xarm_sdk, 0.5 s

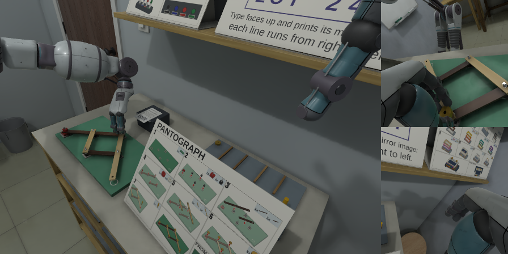R 590 -99 522, 0 -1 -100, 87 -50 0, 119, tips 21 -14 152, 30 130 154, 6 130 155. L 517 620 70, 0 -2 -100, 52 85 -2, 16, tips 22 -40 153, 34 -77 154, 9 -76 154. Base. Camera 334 -136 609, 48 66 -58, 83 -56 6
right.set_servo_cartesian([590.5, -99.2, 521.6, 179.9, 0.4, 60.0])
right.set_gripper_position(850)
right.move_thumb(21.3, -13.6, 151.9)
right.move_index(29.9, 129.6, 153.6)
right.move_middle(5.8, 130.3, 154.5)
left.set_servo_cartesian([517.0, 620.1, 69.6, -179.0, 0.3, 148.4])
left.set_gripper_position(115)
left.move_thumb(21.7, -40.3, 152.7)
left.move_index(33.8, -77.5, 153.8)
left.move_middle(8.7, -76.3, 154.2)
base.move(0.0, 0.0, 0.0)

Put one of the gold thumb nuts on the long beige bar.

right.set_servo_cartesian([590.3, -98.8, 521.6, 179.9, 0.5, 60.0])
right.move_thumb(21.2, -13.5, 151.9)
left.set_servo_cartesian([517.0, 620.5, 69.2, -179.0, 0.3, 148.3])
left.set_gripper_position(139)
left.move_thumb(21.9, -38.2, 152.1)
left.move_index(33.7, -79.0, 154.4)
left.move_middle(8.7, -77.4, 154.2)
base.move(0.0, -0.1, 0.0)
